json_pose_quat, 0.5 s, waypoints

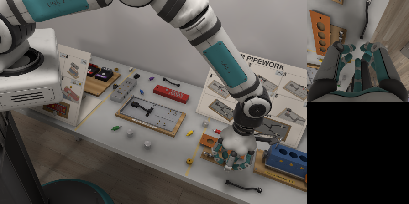R 627 -284 97, -1 1 -100, -98 -18 1, 32, tips 0 -24 147, 23 -7 146, 14 19 147, -14 19 146, -22 -7 147. Base. Camera 208 -659 733, 28 72 -64, 95 -32 6
{"arm": {"position": [0.627, -0.284, 0.097], "rotation": [0.001, 0.769, -0.640, -0.006], "gripper": 0.032, "thumb": [0.000, -0.024, 0.147], "index": [0.023, -0.007, 0.146], "middle": [0.014, 0.019, 0.147], "ring": [-0.014, 0.019, 0.146], "little": [-0.022, -0.007, 0.147]}, "base": [0.000, 0.000, 0.000]}

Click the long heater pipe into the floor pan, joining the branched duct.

{"arm": {"position": [0.635, -0.309, 0.068], "rotation": [-0.001, 0.668, -0.744, -0.001], "index": [0.022, -0.007, 0.146]}}
